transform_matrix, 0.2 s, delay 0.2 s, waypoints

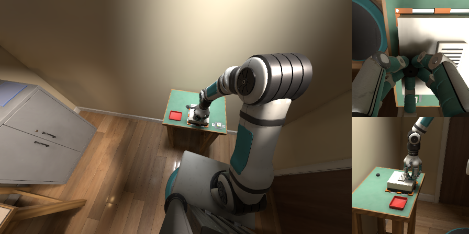R 473 179 82, 0 0 -100, 70 -72 0, 19, tips 0 -17 146, 16 -5 146, 10 14 146, -11 14 146, -16 -6 147. Camera 6 209 834, 48 16 -86, 31 -95 0
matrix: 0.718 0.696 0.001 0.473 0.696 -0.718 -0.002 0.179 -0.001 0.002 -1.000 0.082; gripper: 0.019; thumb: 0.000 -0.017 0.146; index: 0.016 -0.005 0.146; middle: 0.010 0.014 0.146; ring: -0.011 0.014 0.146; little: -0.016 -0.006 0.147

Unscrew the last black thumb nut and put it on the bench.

matrix: -0.066 0.998 0.000 0.474 0.998 0.066 -0.003 0.179 -0.003 0.000 -1.000 0.083; gripper: 0.005; thumb: 0.000 -0.007 0.140; index: -0.001 0.000 0.136; middle: 0.000 0.000 0.136; ring: 0.001 0.002 0.137; little: 0.001 0.001 0.136
